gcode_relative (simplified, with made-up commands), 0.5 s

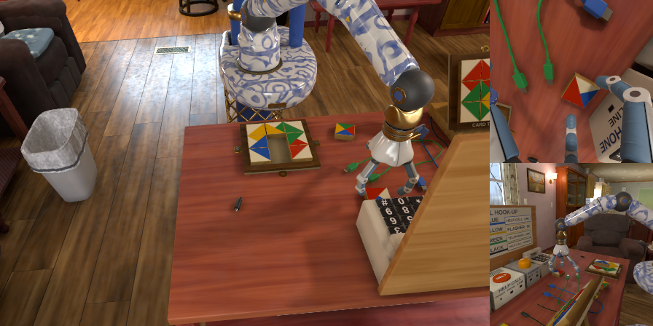R 612 217 826, 0 -1 -100, 99 -12 0, 126, tips 0 -112 126, 44 25 147, -44 25 147. Base. Camera 1126 -129 1426, -72 4 -69, 10 99 -4

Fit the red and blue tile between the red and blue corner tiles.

G91 G1 X-0.1 Y-0.6 Z-21.4 A0.0 B0.0 C0.0 S125.6
